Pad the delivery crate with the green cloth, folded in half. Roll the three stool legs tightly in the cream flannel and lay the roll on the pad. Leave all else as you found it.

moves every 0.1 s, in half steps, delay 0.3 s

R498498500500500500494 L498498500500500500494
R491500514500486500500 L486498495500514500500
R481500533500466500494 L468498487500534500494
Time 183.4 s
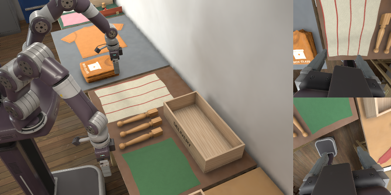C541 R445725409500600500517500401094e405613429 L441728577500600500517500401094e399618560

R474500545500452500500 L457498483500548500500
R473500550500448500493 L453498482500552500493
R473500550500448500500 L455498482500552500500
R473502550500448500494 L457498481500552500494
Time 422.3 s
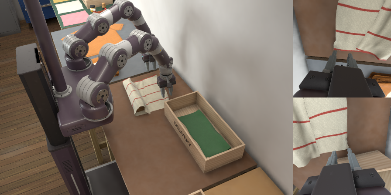C541 R510763550501600500595499531035e481652515 L489763615501600500405501468036e460646592

hold
R500520500 L507520498
R504544501 L516544498
R506554502 L520554497
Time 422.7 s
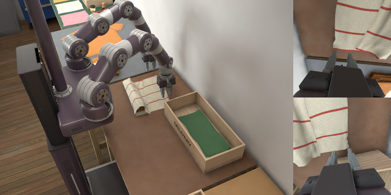C541 R511763550500600500595500531035e481652515 L489763616500600500405500469036e459646592

R506550500 L520550497
R503542499 L514540497
R501530498 L507528498
R499522497 L503520499
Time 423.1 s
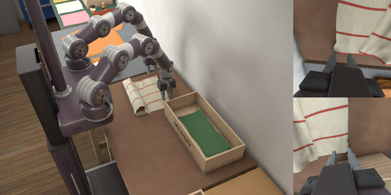C541 R511772550500600500595500531035e483661517 L493772616500600500405500469036e463657593

R499518497 L501514498
R499514497 L499512497
R499512497 L499510497
R499508497 L499506497
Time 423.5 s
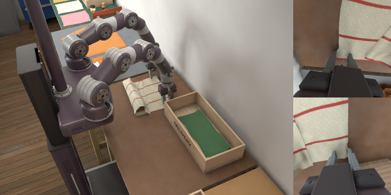C541 R512779550500600500595500531035e483667517 L494779616500600500405500468036e464663593

hold
hold
R499506497
R499506497500500500494 L497504497500500500494
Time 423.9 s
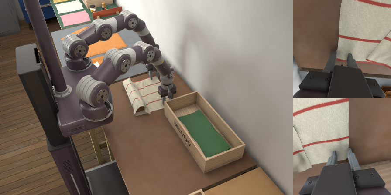C541 R512781550500600500595500531035e484668517 L495780616500600500405500469036e464664593

R497506497 L495504496
R495506496500500500495 L493504495500500500490
R493506495 L491504495
R491506495500500500495 L491504496500500500496
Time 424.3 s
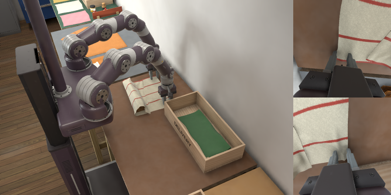C541 R512781550500600500595500531030e484668517 L494780616500600500405500469030e464664593

R490506494 L489504496
R489506496500500500495 L491504496499500502495
R490506494 L491504495
R491506495499500502495 L491504495500500500495
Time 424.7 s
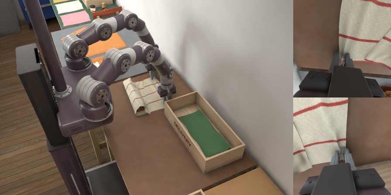C541 R511781550501600500595499531020e483668517 L493780616501600501405501469020e464663593

R490506494 L489504496
R490506494500500500497 L489504496500500500497
R490506494 L490504494
R490506494499500502495 L491504495497500501495
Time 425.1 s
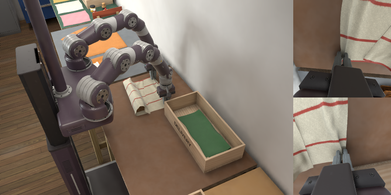C541 R510781550500600500595500531010e483667517 L492780615501600501405501469010e464662593

R490506494 L491504495
R490506494 L491504495
L491504495
hold
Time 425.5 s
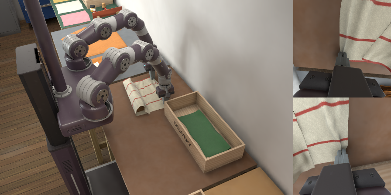C541 R509781549500600500595500532002e482666518 L491780615501600500405501469002e463662594

hold
hold
R483482489500502500500 L481482493500502500500
R469458486500504500500 L468458490
R465440486500504500500 L464442488500504500500
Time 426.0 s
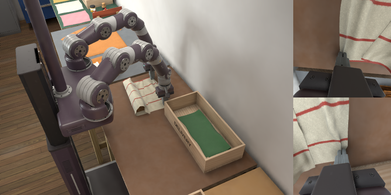C541 R508781549500600500595500532002e482666518 L491780615501600500405501469002e463662594

R462438483499504502500 L460442487499504502500
R458440481 L456442485
R454444480 L451444483499502502500
R450446479 L443446480
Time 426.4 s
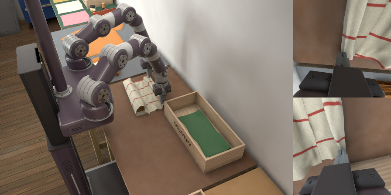C541 R502772547501600501596499529002e478653516 L485771613501600500404501471002e459649593

R444448478 L436448477
R435458475497502501500 L430456475
R429470472 L428468474
R427484472 L425482473
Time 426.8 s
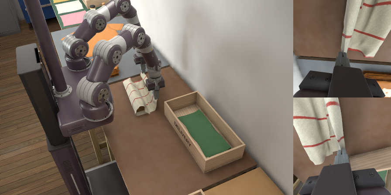C541 R493760544501600501596499529002e471640514 L474760609501600500404501472002e453636592

R425494471499500502500 L425492473
R427504472 L428504476
R433516474 L432514476
R444528478 L443526480
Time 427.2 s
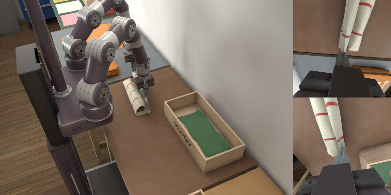C541 R478754539501600500596499528002e462633513 L459754604501600500404501472002e446629592

R455534483 L455536484500500500500
R466538487 L470542488
R478534489 L481544493
R488524491 L491546496
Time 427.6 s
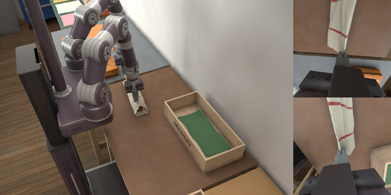C541 R465759534501600500596499528002e456635515 L445759600500600500404500472002e443633597

R494516493 L495546496
R496516494 L498546499
R498514495499500502510 L500542500502500501510
R494510493497500501509 L494526498503500499509
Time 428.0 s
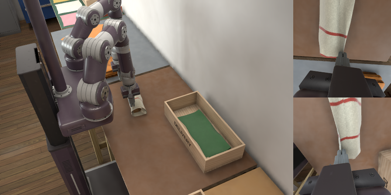C541 R461764533501600501596499528002e455639517 L442769598500600499404500472002e445643601

R491504495498500499510 L491508496503500499511
R488498493 L487498495
R485500494500500500506 L487496495500500500506
R485508494 L490496494
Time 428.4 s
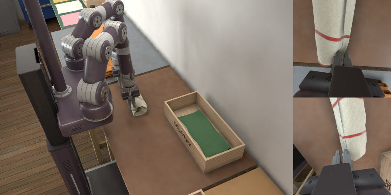C541 R461767533500600500596500528016e455641518 L441777598500600500404500472012e446650603

R485518494502500501503 L491496495500500500503
R485528494 L493494495
R483532493500500500504e487532499 L493492497500500500504e503496510
R483532493e486534497 L493492497e502496511
